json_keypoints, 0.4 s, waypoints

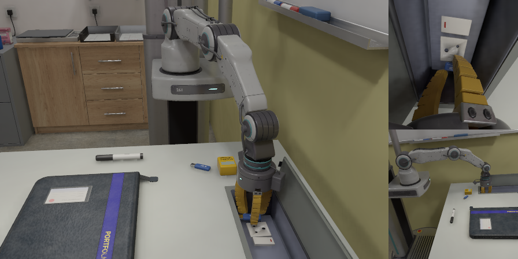R 606 142 702, -1 0 -100, 38 -93 0, 27. Camera 1303 -71 1275, -90 9 -43, 10 100 0
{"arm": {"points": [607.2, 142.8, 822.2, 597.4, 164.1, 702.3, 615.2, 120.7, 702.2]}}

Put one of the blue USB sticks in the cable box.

{"arm": {"points": [607.0, 142.0, 818.3, 594.7, 170.7, 698.3, 617.6, 113.2, 698.2]}}
